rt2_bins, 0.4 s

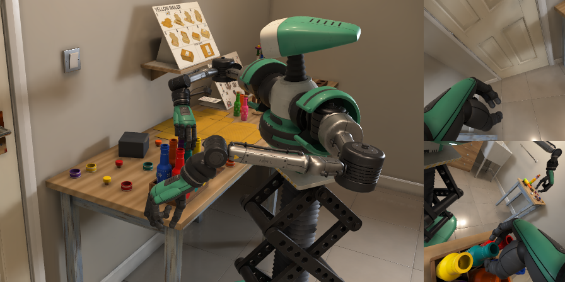R 342 -182 201, 1 0 -100, 4 100 0, 38, tips 14 20 124, 24 73 125, 6 73 126, -10 42 57, -22 41 51. L 553 379 242, 1 0 -100, -93 36 -1, 13, tips 15 -33 124, 24 -61 125, 6 -61 125, -10 -40 66, -21 -40 59. Base. Camera 777 1304 822, -31 -88 -36, -95 31 5

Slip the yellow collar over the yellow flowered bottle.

0 160 100 148 128 128 111 105 128 125 129 128 131 128 128 131 128 128 126 133 129 127 133 128 128 128 128 128 128 221 128 128 128 128 128 128 128 128 128 128 128 128 128 128 128 128 128 128
